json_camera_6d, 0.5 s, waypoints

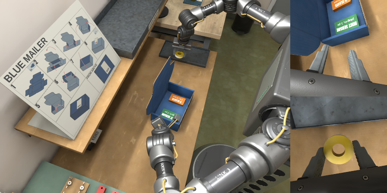R 220 -273 1399, -3 44 90, 97 22 -8, 55. L 84 129 1031, 10 -14 99, 55 83 6, 40. Base. Camera 1073, 0 -59 -80
{"right": {"position": [0.220, -0.273, 1.399], "rotation": [0.231, -0.872, 0.431, 0.973, 0.218, -0.079], "gripper": 0.055}, "left": {"position": [0.084, 0.129, 1.031], "rotation": [0.828, -0.539, -0.156, 0.552, 0.831, 0.064], "gripper": 0.040}, "base": [0.000, 0.000, 0.000]}

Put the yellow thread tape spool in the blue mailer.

{"right": {"position": [0.239, -0.134, 1.269], "rotation": [0.425, -0.753, 0.502, 0.902, 0.402, -0.159], "gripper": 0.052}, "left": {"position": [0.042, 0.120, 1.024], "rotation": [0.438, -0.735, -0.518, 0.863, 0.504, 0.014], "gripper": 0.037}, "base": [0.000, 0.000, 0.000]}
